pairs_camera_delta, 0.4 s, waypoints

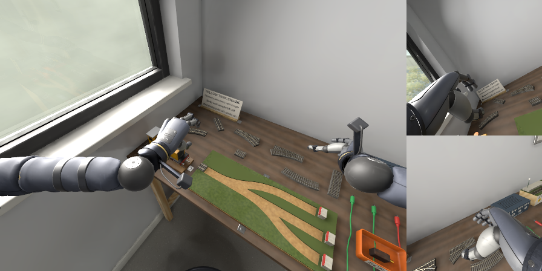R 400 31 556, -20 -8 98, 97 -19 18, 76, tips 15 1 125, 21 92 125, 4 93 126, -12 93 121, -27 94 107. L -36 -4 535, 31 4 95, -31 95 6, 50, tips 15 -14 124, 24 -79 125, 6 -79 125, -10 -40 65, -21 -39 59. Base. Camera 609, 0 -70 -72

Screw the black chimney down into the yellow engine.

done
